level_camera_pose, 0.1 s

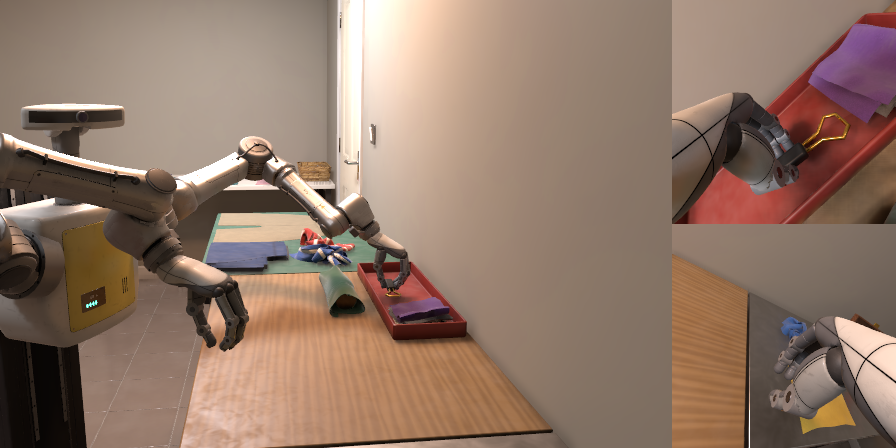R -182 388 931, 16 99 -5, 94 -17 -30, 22, tips 15 32 134, 25 69 135, 7 70 135, -12 70 132. L 156 522 1645, 0 100 0, -100 0 8, 17, tips 16 -32 134, 24 -66 135, 6 -65 135, -11 -63 131. Base. Camera 571, 0 21 98, 100 -1 0
R454597483516599495594483470022t500500500i500500500m500500500r500500500 L539630661500600500400500508017t500500500i500500500m500500500r500500500 B500500500

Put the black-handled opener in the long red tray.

L539633661500600500400500508002t500480494i500510497m500507497r500503499
